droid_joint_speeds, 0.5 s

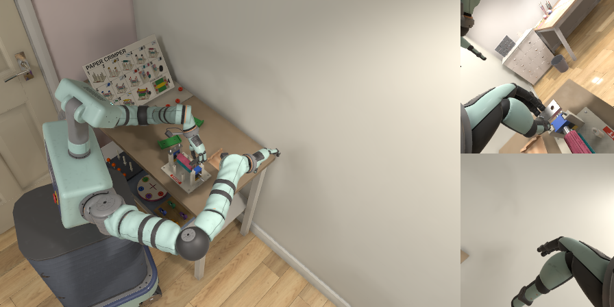R joints 107 81 -83 105 -140 50 -130, 648 -240 313, 47 7 -88, 87 13 48, 81, tips 13 -10 103, 18 89 104, 3 90 105. L joints 67 22 -30 105 98 -112 38, 474 -31 164, 0 0 -100, -35 94 0, 16, tips 12 -22 105, 20 -51 105, 5 -51 106. Torso joints 196. Base. Camera 81 -863 1363, 34 52 -78, 89 -45 9

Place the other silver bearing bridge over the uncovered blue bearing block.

[0.00, 0.00, 0.00, 0.00, 0.00, 0.00, 0.00, 0.00, 0.000, 0.000, 0.000, 0.000, 0.000, 0.000, 0.000, 0.000, 0.000, -0.08, -0.04, -0.02, 0.00, -0.10, 0.05, -0.06, 0.99, 0.000, 0.000, 0.000, 0.000, 0.000, 0.000, 0.000, 0.000, 0.000, 0.000, 0.000, 0.000, 0.000]
